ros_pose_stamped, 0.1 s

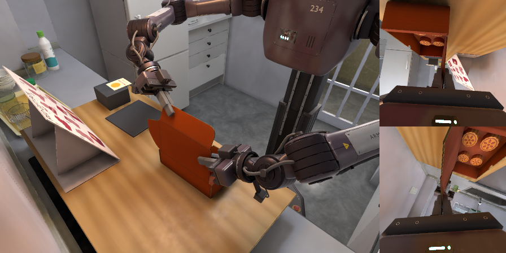R 593 -112 318, 19 86 -48, -90 -5 -44, 2. L 602 25 234, 3 -88 -47, 100 4 1, 6. Camera 938 313 711, -54 -55 -64, -71 70 -1
right_pose: {position: {x: 0.5934, y: -0.1119, z: 0.3176}, orientation: {x: -0.694, y: 0.507, z: 0.207, w: 0.468}}
right_gripper: {position: 0.0019}
left_pose: {position: {x: 0.6019, y: 0.0246, z: 0.2337}, orientation: {x: 0.597, y: 0.616, z: -0.354, w: 0.372}}
left_gripper: {position: 0.0059}

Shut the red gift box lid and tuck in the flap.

right_pose: {position: {x: 0.5828, y: -0.1135, z: 0.3078}, orientation: {x: -0.710, y: 0.434, z: 0.105, w: 0.544}}
right_gripper: {position: 0.0005}
left_pose: {position: {x: 0.6013, y: 0.0231, z: 0.2340}, orientation: {x: 0.593, y: 0.619, z: -0.356, w: 0.372}}
left_gripper: {position: 0.0000}
